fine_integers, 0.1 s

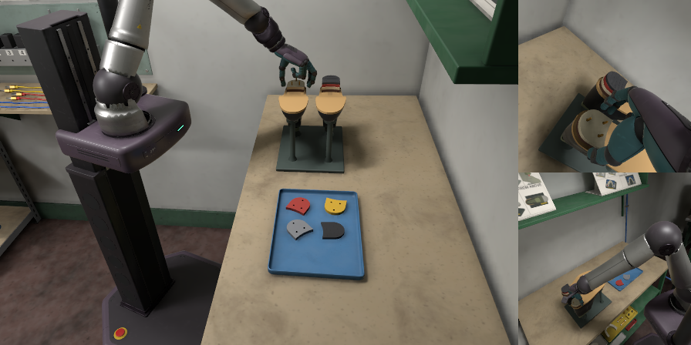R 345 467 1022, 0 0 -100, 94 35 1, 66, tips 15 6 125, 24 87 126, 6 88 126, -10 40 66, -21 39 59. Base. Camera 813 -661 1576, -39 70 -60, 89 45 -6
34546,46713,102157,17875,25808,86,6646,1452,602,12452,2355,8715,12580,633,8781,12570,-988,3997,6599,-2123,3930,5920,0,0,0

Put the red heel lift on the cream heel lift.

34826,46005,105372,17761,25885,65,6663,1458,613,12454,2351,8736,12579,628,8802,12572,-992,3984,6599,-2093,3923,5917,6,-17,1
